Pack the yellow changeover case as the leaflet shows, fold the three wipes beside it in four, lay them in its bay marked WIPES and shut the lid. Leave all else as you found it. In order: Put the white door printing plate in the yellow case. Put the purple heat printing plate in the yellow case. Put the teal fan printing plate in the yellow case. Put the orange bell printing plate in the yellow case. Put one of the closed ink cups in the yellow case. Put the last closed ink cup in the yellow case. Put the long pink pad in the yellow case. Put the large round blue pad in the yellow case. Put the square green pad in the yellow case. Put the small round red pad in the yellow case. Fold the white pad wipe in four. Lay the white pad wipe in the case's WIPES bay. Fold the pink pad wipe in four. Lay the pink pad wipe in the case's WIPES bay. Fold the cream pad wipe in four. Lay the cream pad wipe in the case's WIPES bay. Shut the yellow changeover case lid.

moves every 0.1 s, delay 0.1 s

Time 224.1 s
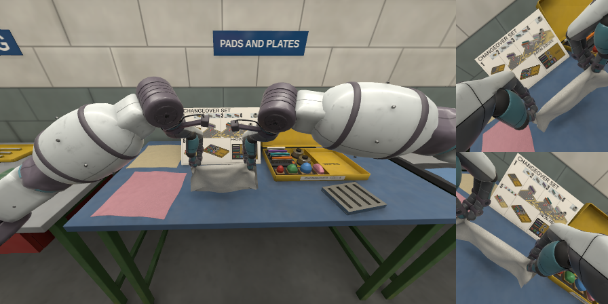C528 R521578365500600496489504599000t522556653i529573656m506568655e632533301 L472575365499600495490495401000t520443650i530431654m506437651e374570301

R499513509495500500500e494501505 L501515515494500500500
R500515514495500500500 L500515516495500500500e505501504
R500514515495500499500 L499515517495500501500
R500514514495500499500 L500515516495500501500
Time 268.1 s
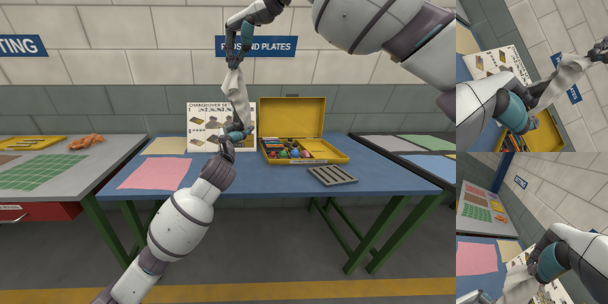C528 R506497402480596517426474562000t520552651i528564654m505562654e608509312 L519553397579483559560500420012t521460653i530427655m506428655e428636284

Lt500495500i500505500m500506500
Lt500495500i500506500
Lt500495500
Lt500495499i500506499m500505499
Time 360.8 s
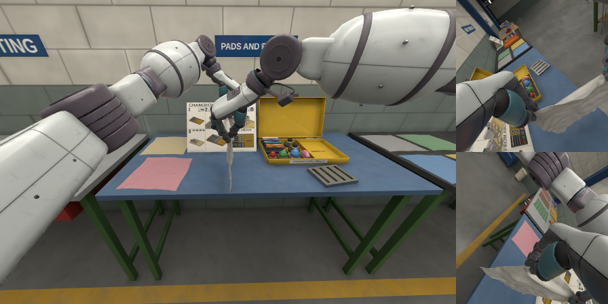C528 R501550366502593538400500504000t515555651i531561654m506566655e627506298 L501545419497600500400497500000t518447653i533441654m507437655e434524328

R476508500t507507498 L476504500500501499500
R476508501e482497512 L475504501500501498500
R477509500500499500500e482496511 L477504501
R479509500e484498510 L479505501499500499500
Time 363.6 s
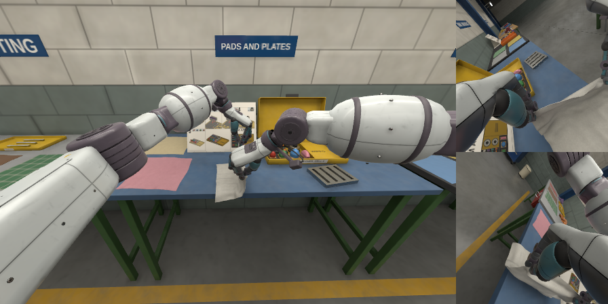C528 R516589366501593538400500503000t515554651i530560654m506566655e638524294 L516581419500600499400500500000t518447653i533441654m507437655e434544329

R508506500 L507506500
R504505500 L504504500
hold
hold
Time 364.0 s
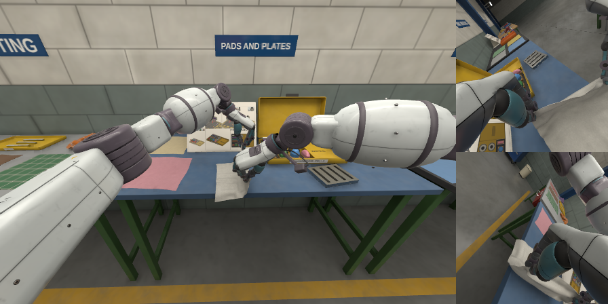C528 R519591366501593538400500503000t515554651i530560654m506566655e640525292 L519583419500600500400500500000t518447653i533441654m507437655e436545330

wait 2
L499501500
R498501499500500499500 L497502500500500499500
R495502499500500498500 L492504500500499498500
R493504500500499497500 L488505500500499497500
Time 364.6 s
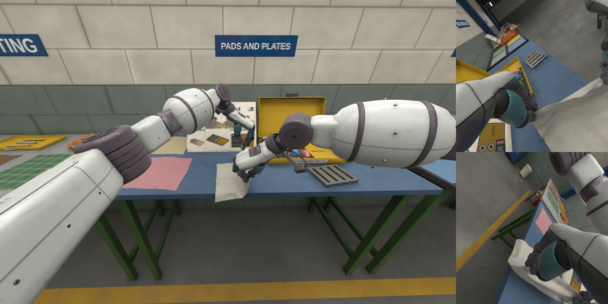C528 R519591366502593538400500503000t515554651i530560654m506566655e640525292 L519583419500600500400500500000t518447653i533441654m507437655e436545329

R491505500500499495500 L484507499500499496500
R489506500500499495500 L483508499500500496500
R488505499500499495500t508509497i499491496 L481509500500499496500
R488506499500499494500t508508498i499492497 L481508500500499495500
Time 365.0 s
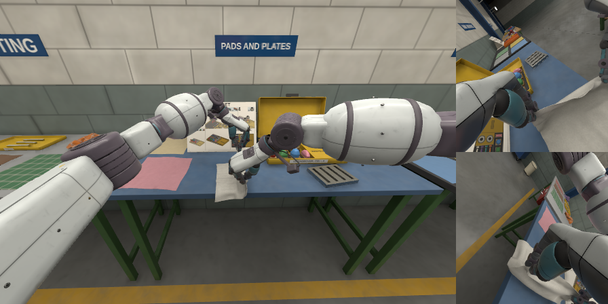C528 R515593366506592538400506502000t515554651i530560654m506566655e636523296 L513586419505600500400505499000t518447653i533441654m507437655e428550328

R488506499500499494500e482490513 L481509499500499495500e478510494
R488506500500499494500 L481509499500499495500
R489506499500499494500 L482510499500499495500
R490508499500499495500 L484512499500500495500
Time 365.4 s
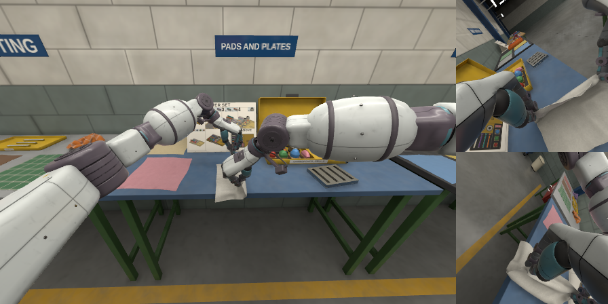C528 R510596366515591538401516500000t515554651i530560654m506566655e627520303 L504590419513599500401513497000t518447653i533441654m507437655e417557325

R491508500500499495500 L486511499500500495500
R492508499500499495500 L488513499500500495500
R492508499500499494500 L489513499500499495500
R493508499500499494500 L488513499500499494500
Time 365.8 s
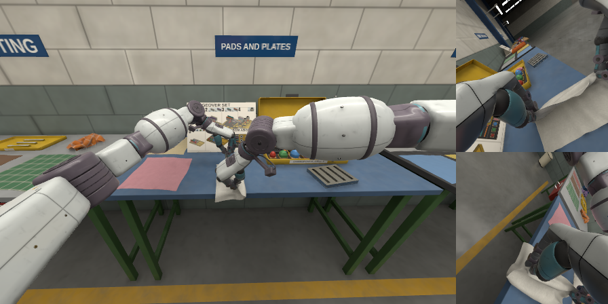C528 R507600366521590538403523499000t515554651i530560654m506566655e621519307 L499595418520598501402520496000t518447653i533441654m507437655e411563323

R492508499500500495500 L489512499500500494500
R492509499500500495500 L489513499500500494500
R493509499500499494500e483494509 L490513500500500495500
R493508499500499495500e484493508 L490513500500499495500e490510494
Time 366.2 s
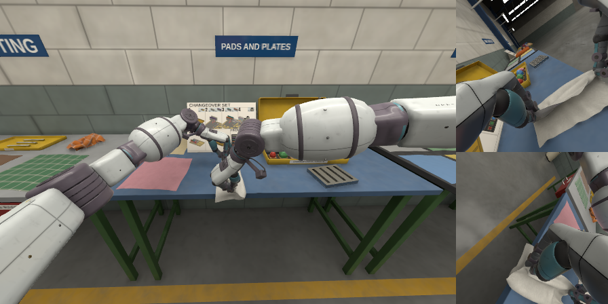C528 R504603365528588538405531498000t515554651i530560654m506566655e614518311 L494601418528596501404528496000t518447653i533441654m507437655e407569320

R494506499500499496500 L491510499500499496500
R496505499500499496500 L492508499500500497500
R497504499 L495507500500500497500
R498503500500500499500 L498504500
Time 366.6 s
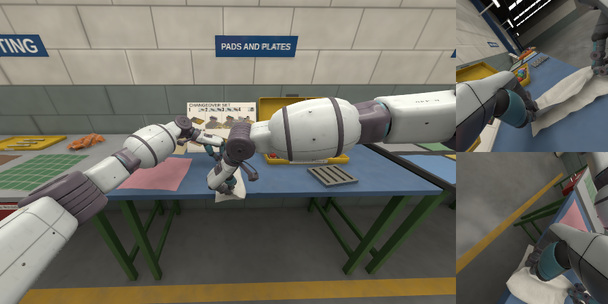C528 R502606365532586539407536497000t515554651i530560654m506566655e610516313 L491604417533594501406533495000t518447653i533441654m507437655e405572318

hold
hold
L500500500
hold
Lt506475489
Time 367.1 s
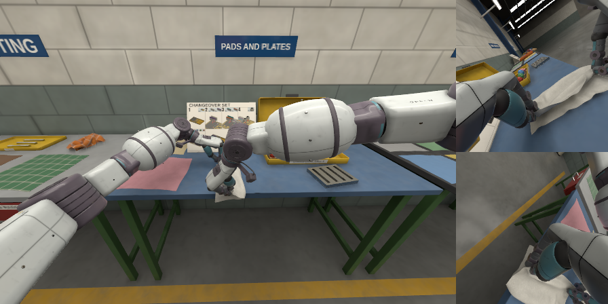C528 R502606365533586539407537497000t515554651i530560654m506566655e609516314 L491605417534594501406534495000t518447653i533441654m507437655e404573318

Rt507501500i499499499m500501499 Lt505485494i496508496m499504497
Rt507488501i500512502m500512501 Lt503506499i497491500m499492500
Rt506479502i500521501m500511500 Lt503518501i499481502m499481500
Rt508480502i500523501m500514500 Lt505521501i499479501m500482499
Ri500517499 Lt504518501i499481500m500487499
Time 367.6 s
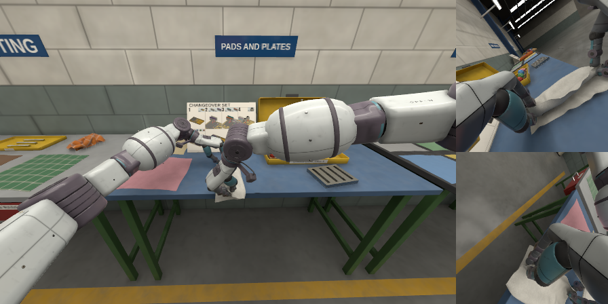C528 R502606365533586539407537497020t521537653i530576656m506578655e609516314 L491605417534594501406534495017t521461653i531425655m506421655e404573318

Rt501496500i500507499 Lt501507500i499491499
Lm500499500
Lt499499500
Li500501500
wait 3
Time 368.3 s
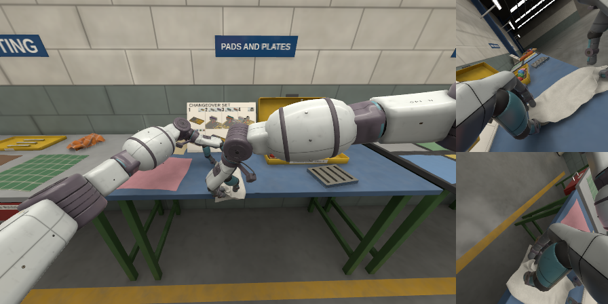C528 R502606365533586539407537497030t522533653i530583655m506583655e609516314 L491605417534594501406534495030t521468653i530417654m506417654e404573318

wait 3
R499500500
hold
R498500500 L499499500
R495500500 L498499500
R493499500 L497498500
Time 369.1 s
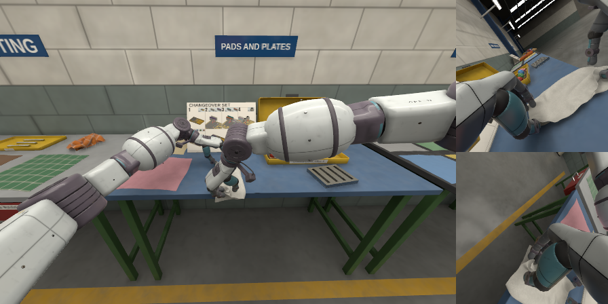C528 R500606365533586539407537497030t522533653i530583655m506583655e608516314 L490605417534594501406534495030t521468653i530417654m506417654e404573318

R490499500 L496498500
R489498500 L496497500
R488498499 L496496499
R489496500500501501500 L495495499500499500500
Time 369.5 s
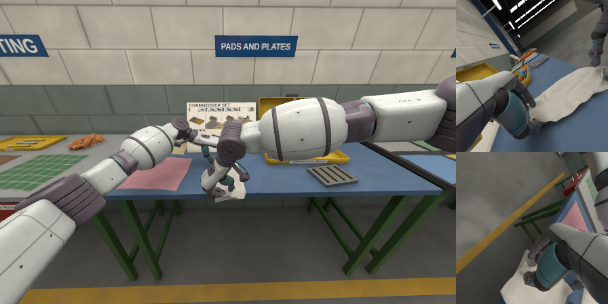C528 R497606365533586539407537497030t522533653i530583655m506583655e605516316 L489604417534594501406534495030t521468653i530417654m506417654e403573318

R490492500499503503500 L495493499500497501500
R492488500498505504500e499494499 L494490498500496501500
R494485499497507506500 L494487497500495501500
R496483499497508507500 L493487496500493501500
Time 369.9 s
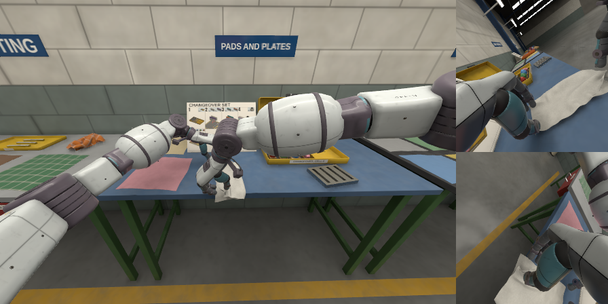C528 R493602365531588535406533501030t522533653i530583655m506583655e603515316 L487601417533594503406533491030t521468653i530417654m506417654e400571316

R500484499497509508500 L493487494500491501500
R504486498498510509500 L494488491500491501500
R509489498498511510500 L493490487501490500500
R512492499499511510500 L492493485501489499500e468498481
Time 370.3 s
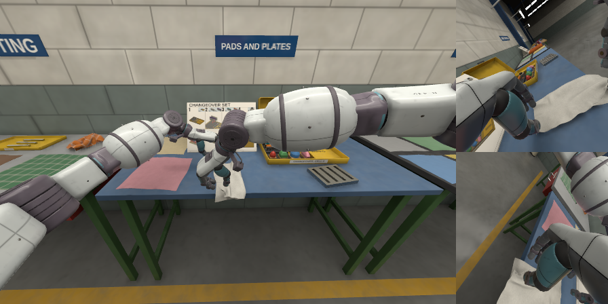C528 R493596364525593528403522514030t522533653i530583655m506583655e608515314 L484595414531595507407531479030t521468653i530417654m506417654e391570312

R514494499499512510500 L492494483501489498500e467495480
R514495498500512510500 L492494483500489498500e471496481
R514496498500511510500 L492495483500489499500e473497481
R514495499499511510500e523505485 L493494484501489498500e475496481
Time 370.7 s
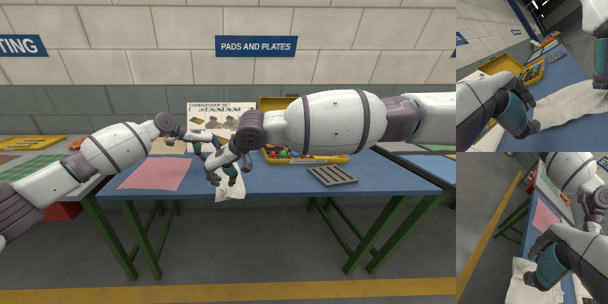C528 R499593363514596523406506532030t522533653i530583655m506583655e621518307 L480593406530594513414533462030t521468653i530417654m506417654e375568302

R514495498499511510500 L493494483501489498500
R514495498500511510500 L492494483501490498500
R514496498500512509500 L493495483500490499500
R515495499500512509500 L493495484500489499500
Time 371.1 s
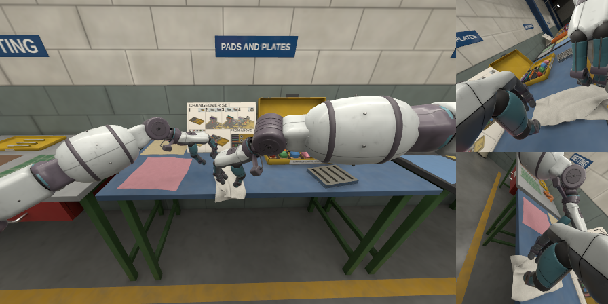C528 R504591362504598521413493548030t522533653i530583655m506583655e631522300 L477590400529594519421535449030t521468653i530417654m506417654e366565294

R514496498499511510500 L493495483501489499500
R514497498499511510500 L493494483501490498500
R512496499500510508500e516507486 L495495486500491498500e486492487
R509497498500507506500 L495497489500493499500
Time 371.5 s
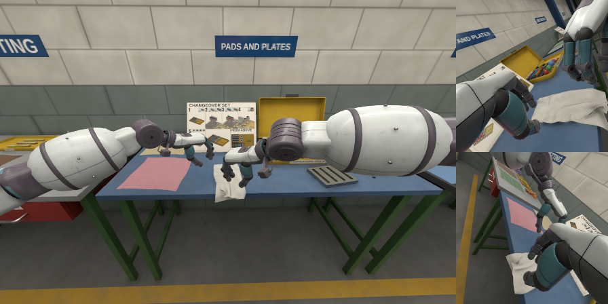C528 R509589362494598520423482562030t522533653i530583655m506583655e639526294 L474588393528593525431537438030t521468653i530417654m506417654e358562287

R506498499500505504500 L497498493500495500500
R504499500500503502500 L498499496500497500500
R501500500500501501500
hold
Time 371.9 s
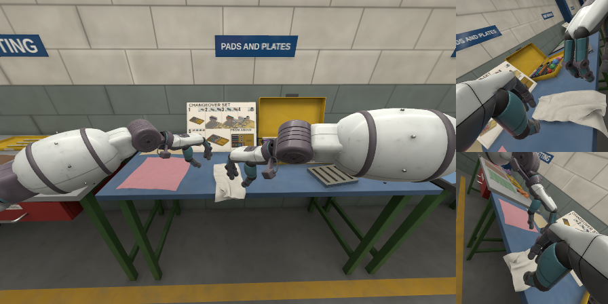C528 R511588361490597521427479565030t522533653i530583655m506583655e641527291 L473587391527593526435537434030t521468653i530417654m506417654e356561285

R500500500
hold
Rt499499500i500502500m500502500 Lt500503500i500497500m500497500
R501501500501501501500t499495500i500505500m500505500 L500500498501500500500t500506500i500493500m500494500
R502502499502502502500t500492500i500508500m500508500 L501501495502499499500t500509500i500490500m500491500
R504503498504503504500t500489500i500510500m500510500 L502503489503497497500t500511500i500489500m500489500
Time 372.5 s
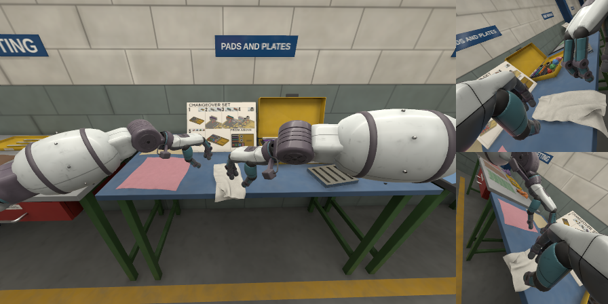C528 R511588361490597522428478566036t521530653i530586655m506586655e642529290 L473587390527592527435538435038t521471653i530413654m506413654e356561284

R506503497506504506500t500491500i500508500m500508500 L503504484504496496500t500511500i500489500m500489500
R508506495507505508500i500505500m500505500 L504506479506495496500t500510500i500490500m500490500
R509507495509506509500 L506507474507495495500t500507500
R510509494510507510500 L507508471508494494500
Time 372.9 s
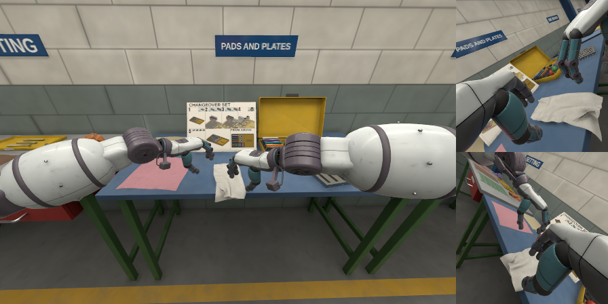C528 R513590360484594529434468568054t521521653i530595655m505595655e647535286 L475589385529589534440545433062t521483653i530401654m506401654e353565280

R510510494511508511500 L506508471508493493500
R510510494511508511500 L507509471508493493500
R510510494511507511500e512537478 L507509471509494493500e498533476
R509510494511507511500e509535479 L506509472509494494500
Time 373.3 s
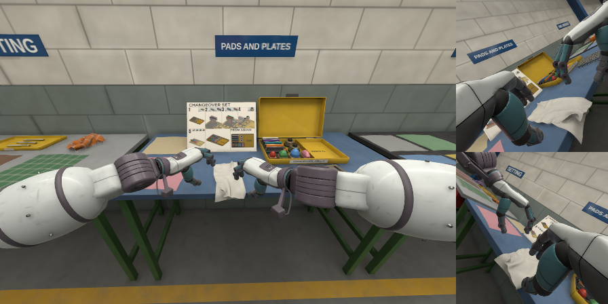C528 R517593359474585545448448568056t521520653i530596655m505596655e653551278 L478591373533582547451557434068t521486653i530397654m506398654e350577270

R508510494511507511500e507535480 L506509474509494494500
R507511495512506510500 L507511478509494494500
R504512495512505508500 L508512482510495494500
R501513495512504507500 L508513486511496494500
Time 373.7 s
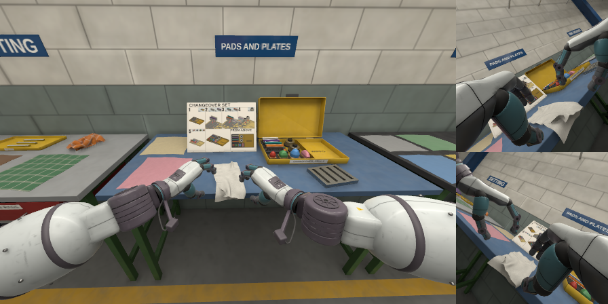C528 R521596357467572561463431563056t521520653i530596655m505596655e657565269 L480595363536572560463570439068t521486653i530397654m506398654e351592260

R500513495512504507500 L508514489512496494500
R499514495512503506500 L508515491512496494500
R498514495513503506500e494528493 L509515493512496494500e528553468
R498513496513502506500 L509515494512496494500e533554465
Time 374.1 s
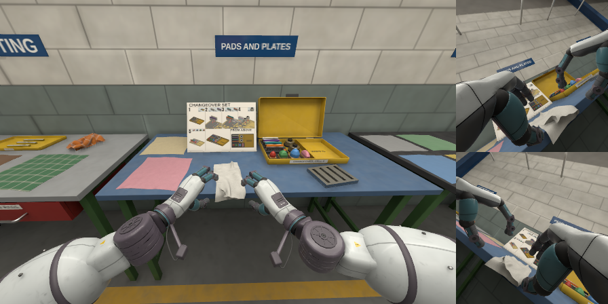C528 R521600355464558573474418552056t521520653i530596655m505596655e656579264 L484599358538558572472582449069t521486653i530397654m506398654e358612249

R498513496512502506500 L509516493512497494500e541557459
R498515496512503506500 L509517493513497494500e551561452
R498514495513503506500 L509516494513496494500e563561446
R498513496512502505500 L508515494511496495500e567554448
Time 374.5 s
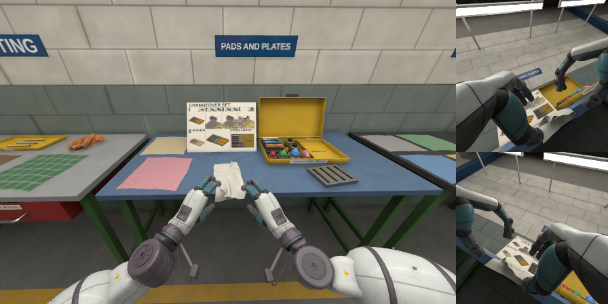C528 R520605354462538584484408535056t521520653i530596655m505596655e652592261 L488605355539538584483592466069t521486653i530397654m506398654e380641227

R498511497510502504500 L507513495509497495500e571546450
R498510498508502504500 L506515498507497496500e556531463
R498508498508502504500 L505514498506497496500e516508489
R498508498507501503500 L504509497507498497500e487494508
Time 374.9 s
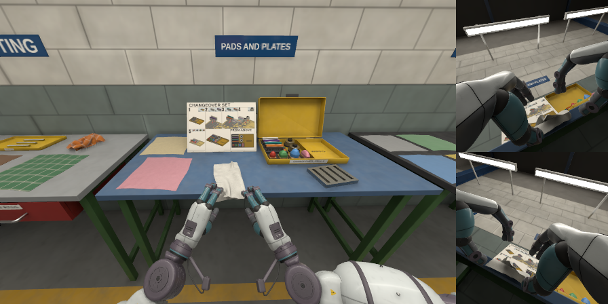C528 R520609352463524590491403522056t521520653i530596655m505596655e648599261 L491610353538525589490597477069t521486653i530397654m506398654e399653213

R498506498504501502500 L503504497506499498500e483492511
R499503499502501501500 L503502498e493496506
R500501499501500500500 L502501499501500499500e498498502
hold
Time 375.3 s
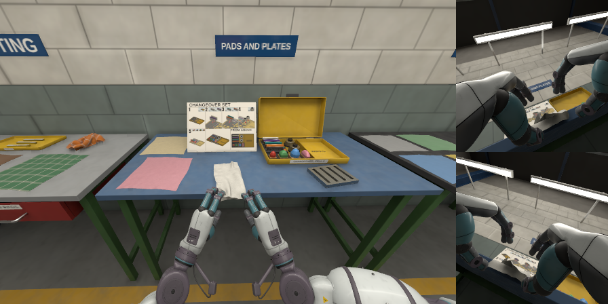C528 R519610352463517591494401516056t521520653i530596655m505596655e646602261 L492611352537518591493598483069t521486653i530397654m506398654e394650216

hold
hold
R500501502 L500500502
R499501505 L501501504
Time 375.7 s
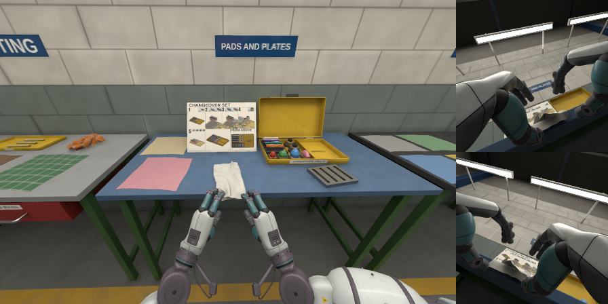C528 R519611352463517591493401516056t521520653i530596655m505596655e646602261 L492611352537518591494598484069t521486653i530397654m506398654e394651216

R497503509 L503503508
R496504512 L504504512
R495505513 L504504514
R495504514 L504504514
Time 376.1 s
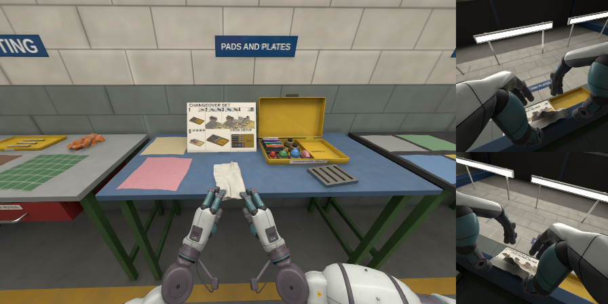C528 R518612356463517591493401516056t521520653i530596655m505596655e645603263 L493612356537517591494598484069t521486653i530397654m506398654e395651219

R496503513 L504502512
R497501511 L503501511
R497500511 L503500510
R497499511 L503500510
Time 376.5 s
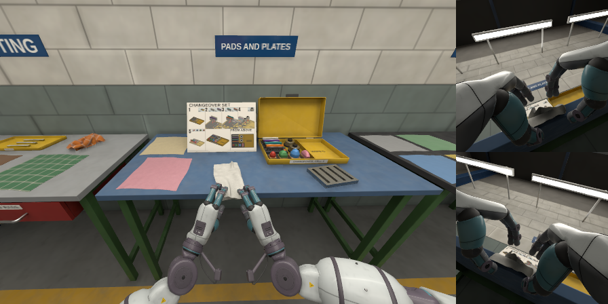C528 R516613361463517591493401516056t521520653i530596655m505596655e642605265 L495613361537517591494598484069t521486653i530397654m506398654e397651224

R497500510 L502501510
R497500509e496499507 L502500509
R498500506 L502499506
R499500504 L501500504
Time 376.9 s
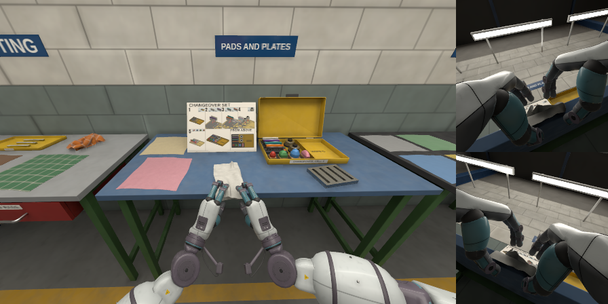C528 R515613365463517591493401516056t521520653i530596655m505596655e639605268 L496613365537517591494598484069t521486653i530397654m506398654e399652228

hold
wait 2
Rt500505500i500496500m500496500 Lt500494500i500504500m500503500
Rt500507500i500494500m500495500 Lt500493500i500505500m500505500
Rm500495500 Li500505500
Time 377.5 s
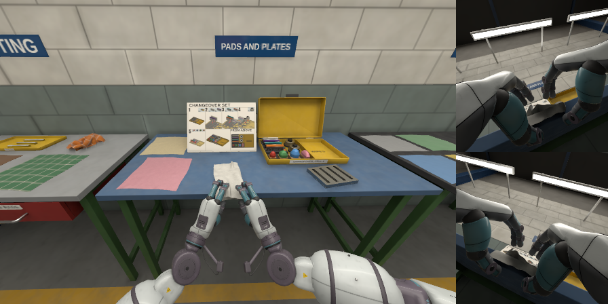C528 R515613366463517591493401516054t521520653i530595655m505595655e639605269 L496613366537518591494598484067t521486653i530398654m506398654e399651229

Rt500504500i500494500m500495500 Lt500496500i500505500m500505500
Rt500503500i500494500m500495500 Lt500497500i500505500m500505500
Rt500503500i500494500m500495500 Lt500497500m500505500
Rt500504500i500494500m500495500 Lt500497500i500504500m500505500
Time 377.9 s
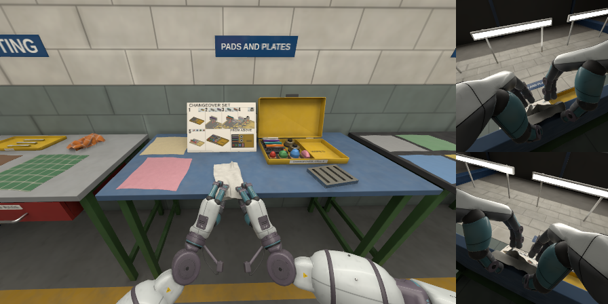C528 R515613366463517591493402516040t521527653i530587655m506588655e639605269 L496613366537518591494598484054t521479653i530405654m506405654e399651229

Rt500504500i500494500m500495500 Lt500497500i500504500m500505500
Rt500504500i500494500m500495500 Lt500496500i500504500m500505500
Rt500504500i500494500m500494500 Lt500496500i500504500m500505500
Rt500504500i500494500m500494500 Lt500496500i500504500m500505500
